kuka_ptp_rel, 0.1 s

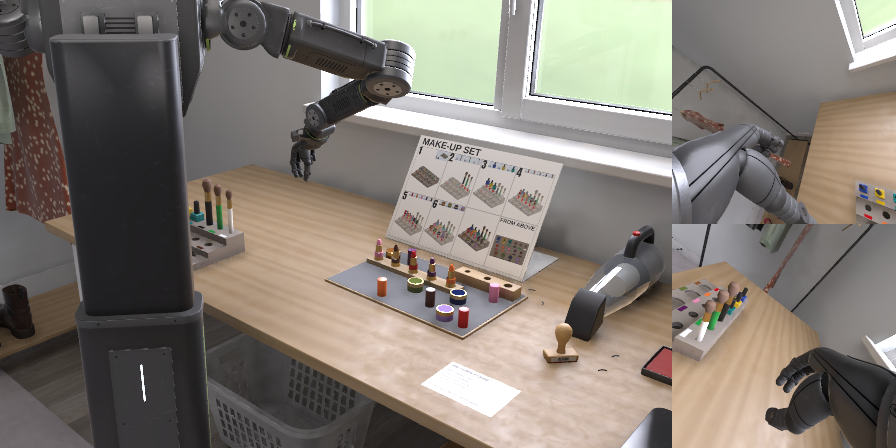R joints -3 75 -32 110 51 -28 15, 422 -358 965, 0 0 -100, 92 39 0, 27, tips 13 20 105, 20 59 105, 5 60 105, -9 34 55, -18 33 50. L joints 131 25 -112 102 88 -69 77, 546 32 1351, 0 0 -100, -100 0 0, 81, tips 13 10 103, 18 -89 104, 3 -90 105, -11 -90 102, -24 -88 86. Torso joints 917. Base. Camera -1330 -223 1511, 92 -12 -36, -13 -99 0

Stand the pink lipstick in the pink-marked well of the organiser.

R: PTP_REL {A1 -7.66, A2 1.37, A3 5.40, A4 0.51, A5 -7.50, A6 0.74, A7 10.42}
